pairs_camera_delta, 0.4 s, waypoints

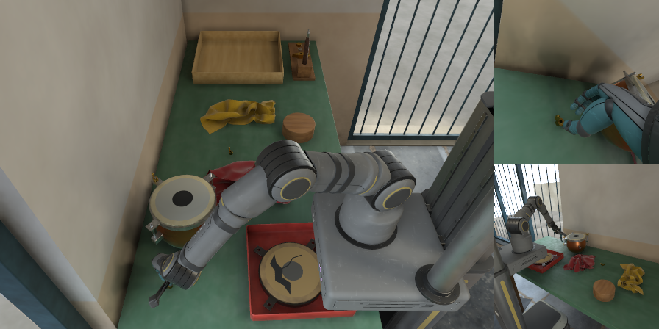R -209 294 955, 1 68 73, -62 -57 54, 21, tips 13 22 104, 18 57 105, 3 56 105. Base. Camera 945, 0 -69 -73

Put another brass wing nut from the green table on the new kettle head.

position x=+1 y=+27 z=+28 rotation rx=-0.4 ry=-3.4 rz=-3.2 grip=-1 thumb thumb_x=+0 thumb_y=+0 thumb_z=+0 middle middle_x=+0 middle_y=+0 middle_z=+0 | base forward=+0 left=+0 turn_left=+0.0
